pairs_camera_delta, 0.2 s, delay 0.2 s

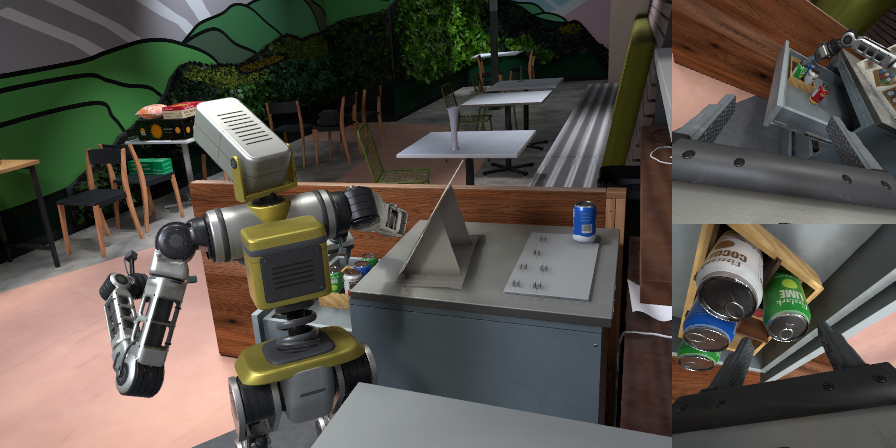R -3 140 2150, -7 76 64, -91 21 -35, 77. L -445 163 1689, 52 1 85, 84 -19 -51, 110. Base. Camera 950, -10 -95 -31

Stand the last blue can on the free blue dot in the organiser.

R: position x=+35 y=-94 z=-14 rotation rx=+1.0 ry=+7.2 rz=+2.3 | L: position x=+0 y=+0 z=+0 | base forward=+0 left=+0 turn_left=+0.0
